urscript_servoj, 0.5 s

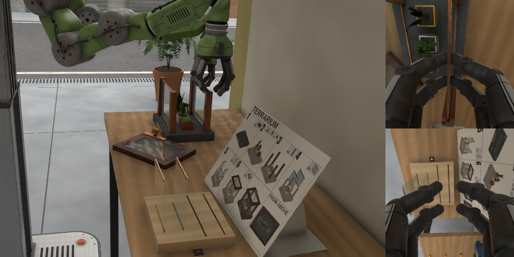R joints 35 30 75 13 106 163 72, 515 -496 351, 0 0 -100, 100 0 0, 17, tips 19 -17 147, 18 17 147, -18 17 147, -18 -17 146. L joints -10 48 22 31 130 136 -39, 652 92 199, -10 0 -100, 99 3 -10, 0, tips 18 5 145, 18 -7 146, -18 -7 146, -18 5 146. Torso joints 773. Base. Camera 166 -1593 672, 25 90 -36, 97 -24 6
servoj([0.6031, 0.5158, 1.3173, 0.2326, 1.8524, 2.8532, 1.2528]) # right
rq_move(220) # right
set_thumb([0.019, -0.017, 0.147]) # right
set_index([0.018, 0.017, 0.147]) # right
set_middle([-0.018, 0.017, 0.147]) # right
set_ring([-0.018, -0.017, 0.146]) # right
servoj([-0.1740, 0.8435, 0.3873, 0.5416, 2.2627, 2.3793, -0.6825]) # left
rq_move(255) # left
set_thumb([0.018, 0.005, 0.145]) # left
set_index([0.018, -0.007, 0.146]) # left
set_middle([-0.018, -0.007, 0.146]) # left
set_ring([-0.018, 0.005, 0.146]) # left
set_torso([0.773])
set_base([0.000, 0.000, 0.0000])

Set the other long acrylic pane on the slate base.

servoj([0.6023, 0.5180, 1.3139, 0.2332, 1.8525, 2.8526, 1.2539]) # right
rq_move(219) # right
servoj([-0.1731, 0.8456, 0.3710, 0.5478, 2.2767, 2.3602, -0.6701]) # left
set_thumb([0.018, -0.009, 0.138]) # left
set_index([0.018, 0.017, 0.132]) # left
set_middle([-0.018, 0.017, 0.132]) # left
set_ring([-0.018, -0.018, 0.134]) # left
set_base([0.000, 0.000, -0.0001])
